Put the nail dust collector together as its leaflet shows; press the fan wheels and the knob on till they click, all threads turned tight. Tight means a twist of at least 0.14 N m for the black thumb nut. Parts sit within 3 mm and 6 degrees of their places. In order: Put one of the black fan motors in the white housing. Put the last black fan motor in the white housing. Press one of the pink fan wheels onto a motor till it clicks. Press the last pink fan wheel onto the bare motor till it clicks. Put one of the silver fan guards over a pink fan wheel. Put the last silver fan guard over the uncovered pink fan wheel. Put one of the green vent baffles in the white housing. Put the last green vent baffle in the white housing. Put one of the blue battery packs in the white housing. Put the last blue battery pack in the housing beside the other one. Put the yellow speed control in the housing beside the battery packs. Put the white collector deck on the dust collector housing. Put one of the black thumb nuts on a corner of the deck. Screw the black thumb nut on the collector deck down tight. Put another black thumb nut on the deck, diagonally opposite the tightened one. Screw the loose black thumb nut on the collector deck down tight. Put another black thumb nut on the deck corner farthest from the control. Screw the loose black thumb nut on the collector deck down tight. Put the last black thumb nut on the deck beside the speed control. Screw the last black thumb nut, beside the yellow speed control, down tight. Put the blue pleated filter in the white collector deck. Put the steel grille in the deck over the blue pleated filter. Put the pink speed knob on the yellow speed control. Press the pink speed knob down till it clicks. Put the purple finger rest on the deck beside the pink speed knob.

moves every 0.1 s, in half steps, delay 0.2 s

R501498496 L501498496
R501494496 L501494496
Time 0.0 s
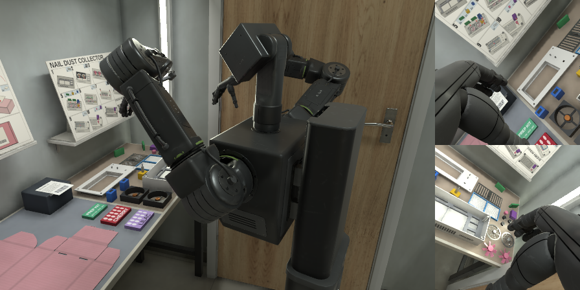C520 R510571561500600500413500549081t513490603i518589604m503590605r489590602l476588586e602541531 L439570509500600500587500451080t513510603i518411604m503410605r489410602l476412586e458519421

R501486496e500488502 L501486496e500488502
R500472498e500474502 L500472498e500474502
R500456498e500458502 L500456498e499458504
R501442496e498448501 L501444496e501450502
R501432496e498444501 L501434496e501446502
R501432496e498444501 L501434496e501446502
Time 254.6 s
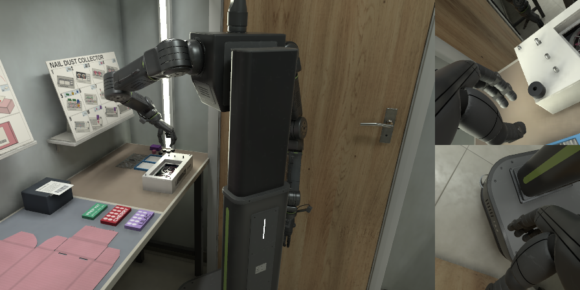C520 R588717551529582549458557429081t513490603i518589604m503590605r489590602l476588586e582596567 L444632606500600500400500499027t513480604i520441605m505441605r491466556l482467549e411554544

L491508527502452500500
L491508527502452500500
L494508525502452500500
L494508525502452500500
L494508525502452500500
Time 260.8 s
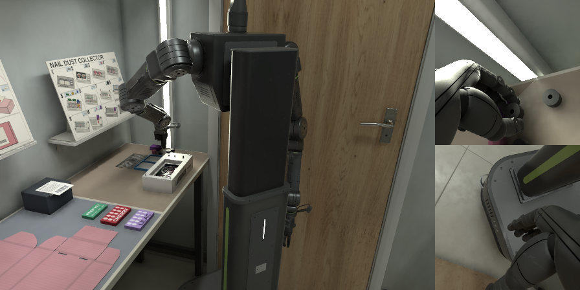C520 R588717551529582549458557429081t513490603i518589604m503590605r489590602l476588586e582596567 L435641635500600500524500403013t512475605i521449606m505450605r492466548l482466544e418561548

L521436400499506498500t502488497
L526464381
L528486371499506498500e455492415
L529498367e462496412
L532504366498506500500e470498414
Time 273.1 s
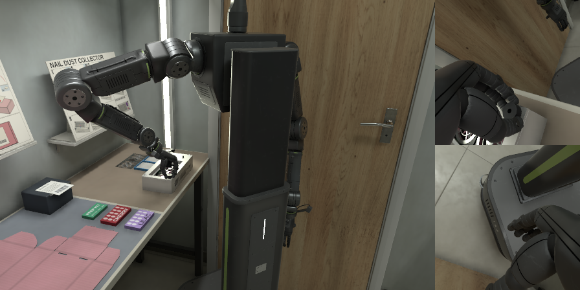C520 R588717551529582549458557429081t513490603i518589604m503590605r489590602l476588586e582596567 L458635531499600500414499448013t513474604i520448605m504448605r492466551l482467545e399542481

L500498500499632498500
L500498500499634498500
L500498500499634498500r500499499l500499499e499524619
L500498502498634500500
L500498502498632501500
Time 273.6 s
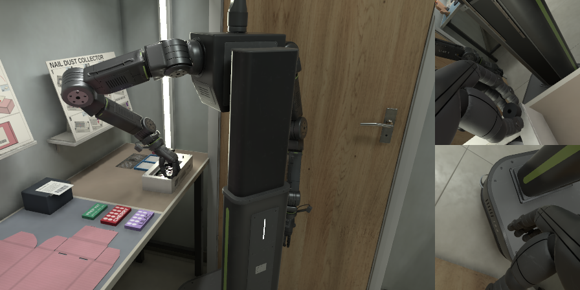C520 R587717551529582549458557429081t513490603i518589604m503590605r489590602l476588586e582596567 L458635531500600501407500537013t513474604i520449605m504448605r491466549l482466543e396546501

L500498502498606501500
L500496502498566501500t500489497i499507498r500499499l500499500
hold
hold
hold
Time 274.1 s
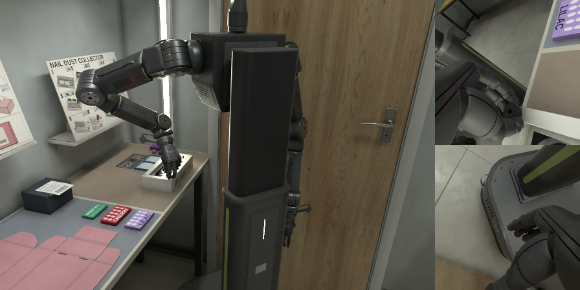C520 R588717551529582549458557429081t513490603i518589604m503590605r489590602l476588586e582596567 L458635531501600500448500586013t513474604i520448605m504448605r492465547l482465543e399550519

Lt499490497r500499499
L500498500500498500500t500495499i499503499m500503499
L500498500502490500500t501500500i500499500m500500499r500501500
L500498498502454500500t500501500m500499500r500501501
L500498498500414500500t500502500i500499500m500499500e485482422
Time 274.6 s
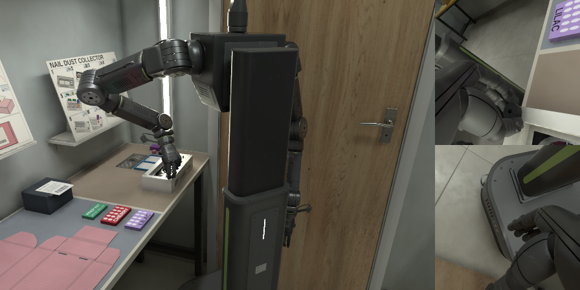C520 R588717551529582549458557429081t513490603i518589604m503590605r489590602l476588586e582596567 L458635532500600500448500586015t513475604i520447606m504447606r492464547l482465543e399550519

L500500498500384500500t500502500i500498500m500498500
L501500496500370500500t500503500i500497500m500498500
L500500498500366500500t500501500
L499498498500366500500i500497500m500498500r500500501l500501501
L499498498502368500500t500501500
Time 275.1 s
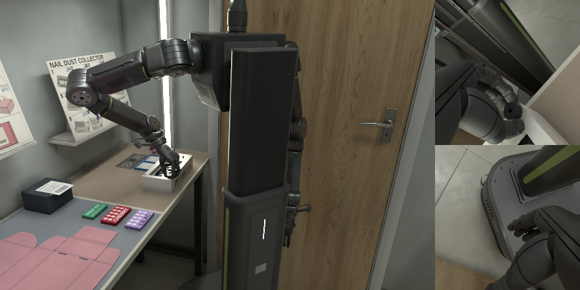C520 R587717551529582549458557429081t513490603i518589604m503590605r489590602l476588586e582596567 L458635531500600499404500527021t513478604i520444606m504444606r492465548l482465543e397546500

L500498498502370500500i500499500r500501505l501502503
L505498497502382499500m501499500r500500504l501501505
L507496498503396497500r500501503
L507496498503406497500r500500502l500500503
L505496497502404499500
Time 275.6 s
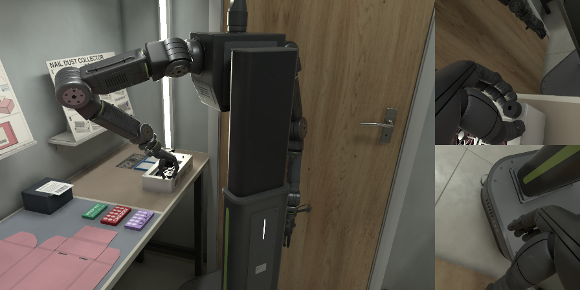C520 R587717551529582549458557429081t513490603i518589604m503590605r489590602l476588586e582596567 L457636531499600499418498442024t513478604i520442606m505442606r492465552l482467548e400542480

L502498499502398500500r500500502l500500501
L501496502504390501500
L501496504506380501500
L501496504506390501500r500500501
L501496502506424501500
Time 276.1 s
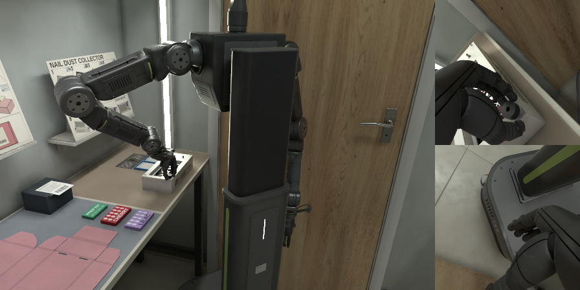C520 R588717551529582549458557429081t513490603i518589604m503590605r489590602l476588586e582596567 L458636531500600498478498403024t513478604i520442606m506442606r492466555l482467549e407547469

hold
hold
hold
hold
L500500500500502500500t500499501i500503500m500503500
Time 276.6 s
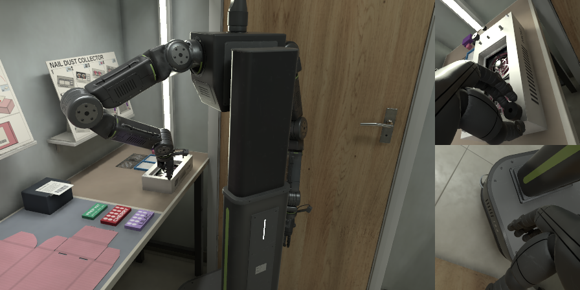C520 R588717551529582549458557429081t513490603i518589604m503590605r489590602l476588586e582596567 L458635531500600500511500401024t513478604i520442606m506442606r492466555l482467550e411553466

L500500502500504500500t500496501i500506500m500506500
L500500502500506500500t500496500i500506499m500506499
L502500500500508500500t500495500i499506500m500506500
L502500500500508502500t500494500i499503500m500501500
L502500500500514500500t500496499i499502499m500502499
L500500498498548500500t501491497i499504498m499505497r500500498l500500499
